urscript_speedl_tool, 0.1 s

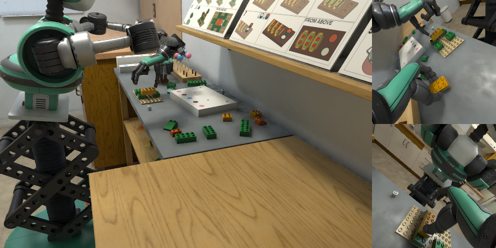R -178 367 1274, -27 95 -14, -85 -30 -43, 80, tips 15 -1 124, 23 94 125, 6 94 125, -10 41 63, -22 40 56. L -126 418 1533, -1 100 -1, -23 1 97, 30, tips 15 -22 124, 24 -67 125, 6 -67 125, -10 -40 66, -22 -39 60. Base. Camera 1267, -1 40 91, 100 1 0

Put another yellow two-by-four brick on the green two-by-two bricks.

speedl(in_tool([0.153, 0.145, 0.057, 0.19, 0.38, -1.07]), a=5) # right
rq_move(46) # right
set_thumb([0.000, 0.000, 0.000]) # right
set_index([0.000, 0.000, 0.000]) # right
set_middle([0.000, 0.000, 0.000]) # right
set_ring([0.000, 0.000, 0.000]) # right
set_little([0.000, 0.000, 0.000]) # right
speedl(in_tool([0.115, -0.156, -0.014, -0.02, -0.06, -0.14]), a=5) # left
rq_move(224) # left
set_thumb([0.019, -0.140, -0.060]) # left
set_index([-0.010, 0.064, -0.020]) # left
set_middle([0.000, 0.061, -0.031]) # left
set_ring([0.000, 0.010, -0.010]) # left
set_little([0.000, 0.010, -0.020]) # left
set_base([0.000, 0.000, 0.00])
